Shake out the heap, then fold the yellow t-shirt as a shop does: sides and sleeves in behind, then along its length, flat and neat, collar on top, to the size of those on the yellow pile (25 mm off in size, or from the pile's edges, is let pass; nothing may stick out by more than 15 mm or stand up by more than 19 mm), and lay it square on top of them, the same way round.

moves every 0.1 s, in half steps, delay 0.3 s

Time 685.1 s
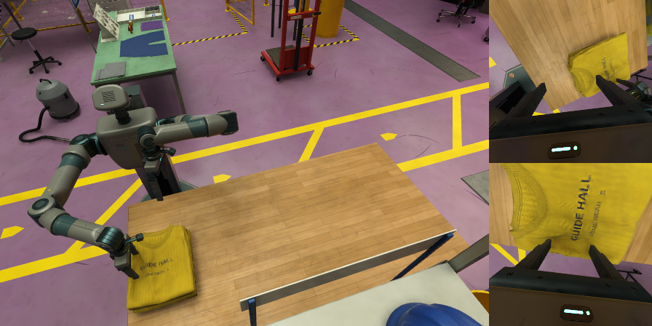C549 R369788352499600501529501404097e291724385 L401734417501598482504482402128e470687472

hold
R497498501500500500497
hold
R499498502500500500497
R499500502
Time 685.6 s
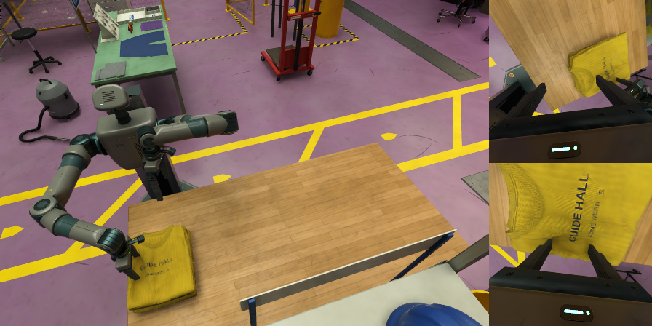C549 R369789351499600500528500404091e291725385 L401734417500598482504482402128e470687472

R499504502
R499510502
R499512502
R497512501
R497512501
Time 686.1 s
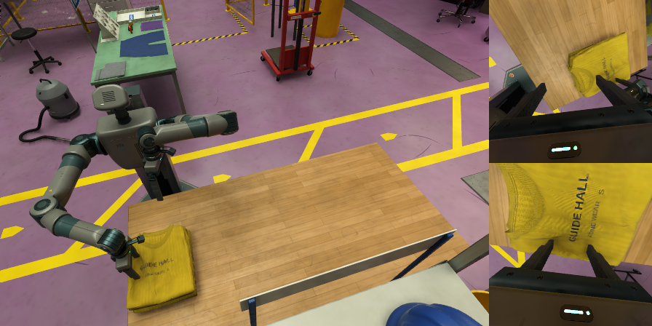C549 R369789351499600500529500404085e292725385 L401734417500598482504482402128e470687472

R497512501501500498500
R499512502
R499512502
R499512502500500500497
R499510502
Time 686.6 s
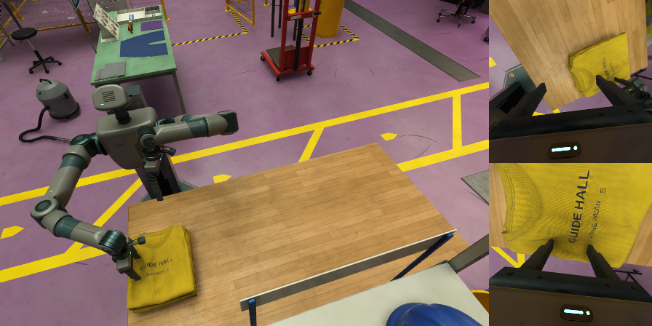C549 R369792351499600500528500404085e291726385 L401734417500598482504482402128e470687472

R499506502500500500490
hold
R498500504500500500509
hold
hold
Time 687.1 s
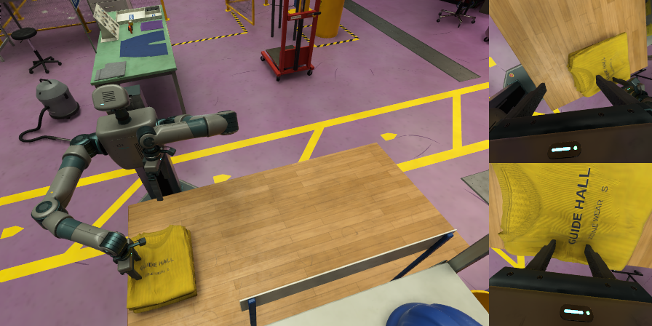C549 R370794351500600500528500404074e291728384 L401734417500598482504482402128e470687472

R497498501
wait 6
R496500500
R493500501
R491500500
R491498500499500497500
R489498499
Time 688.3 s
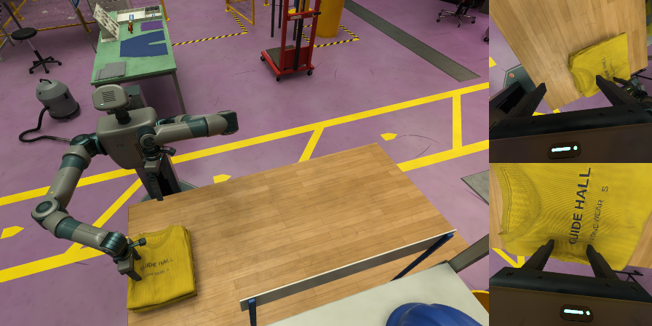C549 R370795351500600500528501404083e291728384 L401734417500598482504482402128e470687472

R489498499
R489500499
R489500499
R489500499
hold
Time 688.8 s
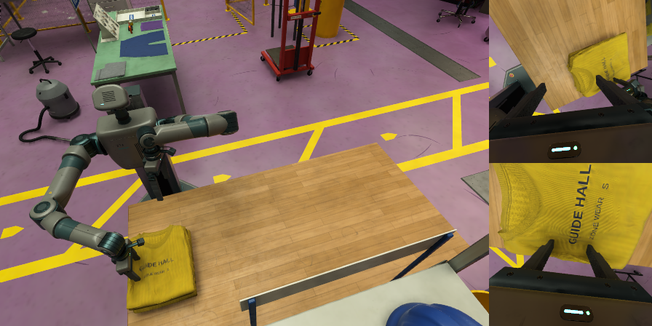C549 R368795350501600500529500404083e289728384 L401734417500598482504482402128e470687472

hold
hold
hold
hold
R497482501
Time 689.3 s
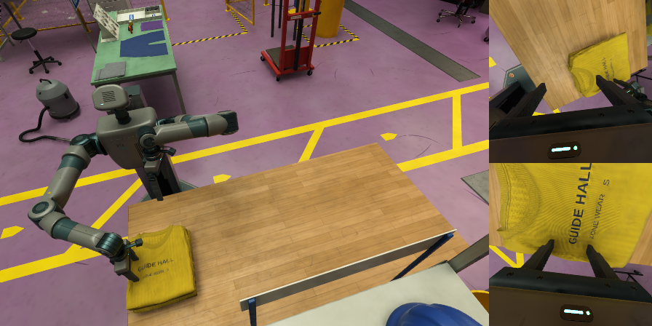C549 R367795350501600500529500404083e288728384 L401734417500598482504482402128e470687472

R497466501499500502500
R497450501
R498448504
R496460503499500502500
R497476501
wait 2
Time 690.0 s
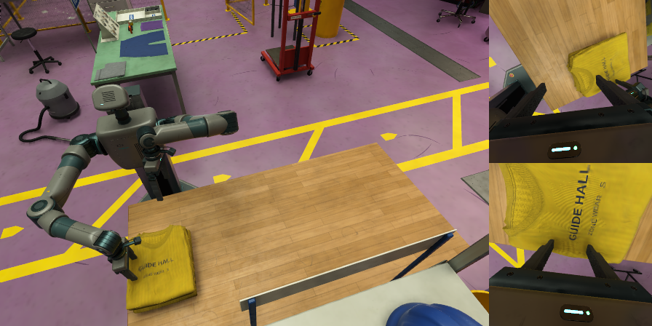C549 R367789350500600500528500404083e288725384 L401734417500598482504482402128e470687472

R499496502
hold
hold
hold
R494484512498500499540 L497498505
R487468525496500498540 L494498511
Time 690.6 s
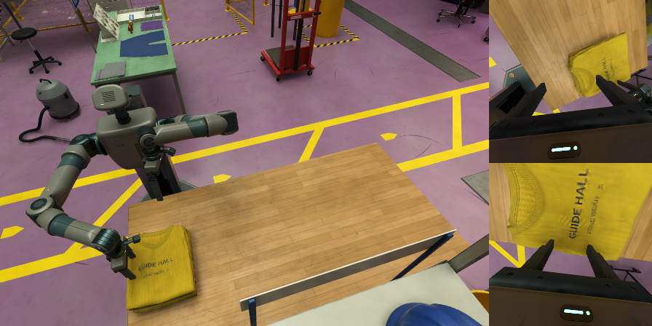C549 R367786350499600500528500404083e289723385 L401734417500598482504482402128e470687472

R481444542495498497540 L493498519
R473426556495498497515 L490498524501502498500
R469414563495498497500 L489498526
R469410567495498497500 L491498527
R468408569495498497500e455442513 L490498528
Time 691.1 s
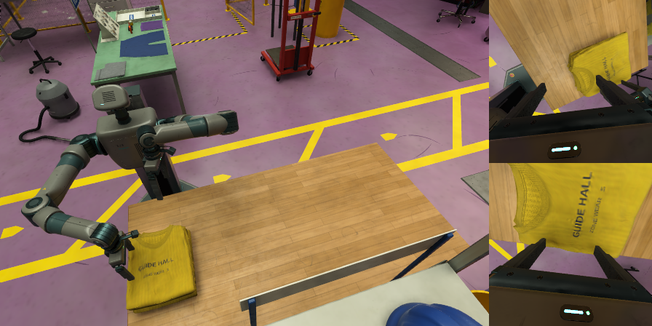C549 R365781353500600498529498404128e286721385 L400734418500598482504482402128e470686473

R468408571495498497500 L490498528
R466412575494498499500 L490498528
R466420579494498499500 L490498528
R464430587494498499500 L491498527
R463438593496498498500 L491500527
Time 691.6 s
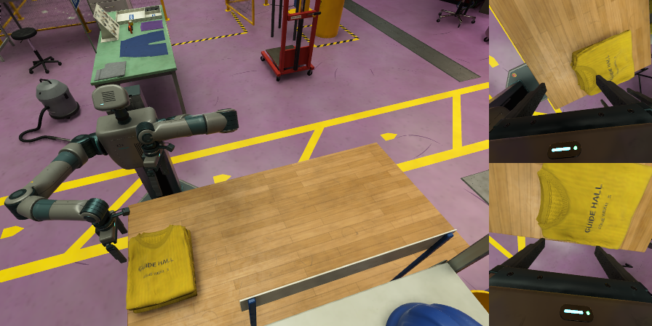C549 R359764366502600493530493405128e276710387 L398734423501598483503483402128e471685474

R460444599496498498500 L491500527
R460446599496498498500 L491498527
R459446600496498498500 L491498527
R459448600496500498500e467456524 L492498528
R459448600496500498500e470452527 L492498528
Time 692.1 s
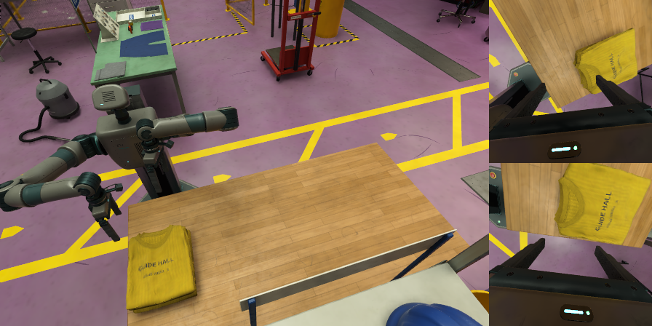C549 R352751383504599489531488406128e267701390 L397734428501598483503483402128e471684475

R459448600496500500500 L492498528
R461446601 L491498527
R462448600496498500500 L491498527
R466456586 L492498523
R471464568 L494498520
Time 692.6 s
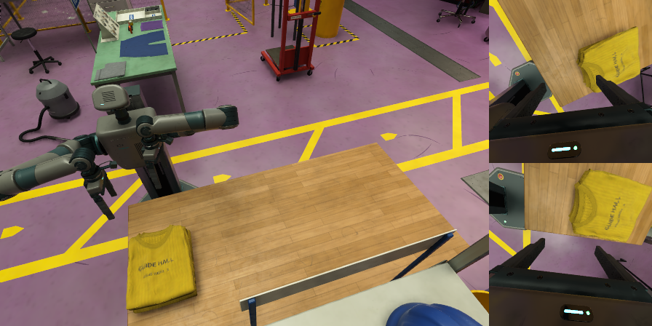C549 R345741402505599485531484406128e260692395 L395734433501598483503483402128e471683477

R481478544
hold
hold
R498498504500500500500
hold
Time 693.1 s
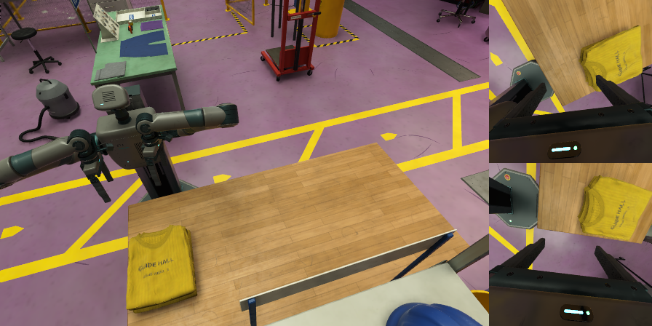C549 R339734416506598483532482407128e257684400 L394734437501598483503483402128e471682478

hold
hold
hold
hold
hold
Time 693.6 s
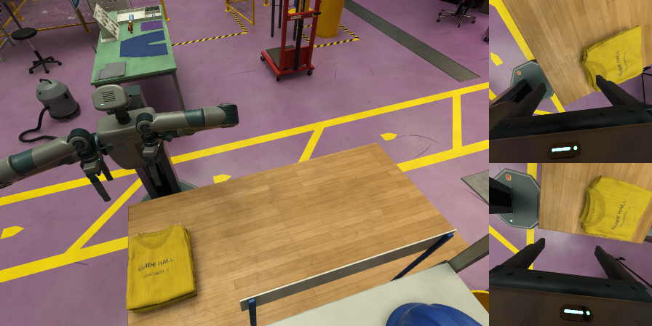C549 R339734417506598483532483407128e257684400 L394734437501598483503483402128e471682478

hold
hold
hold
hold
hold
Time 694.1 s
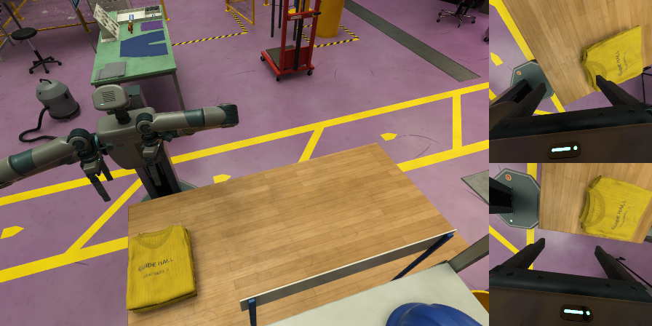C549 R339734416506598483532483407128e257684400 L394734437501598483503483402128e471682478

hold
hold
hold
hold
hold
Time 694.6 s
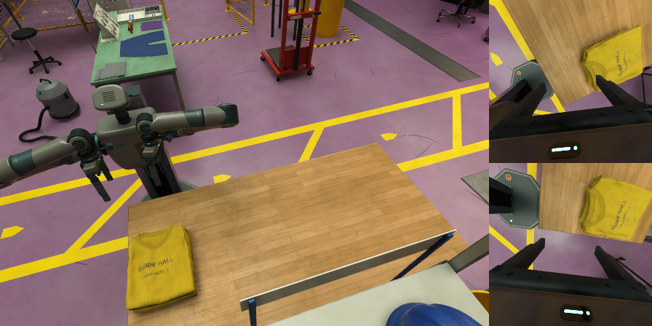C549 R339734416506598483532483407128e257684400 L394734437501598483503483402128e471682478

done
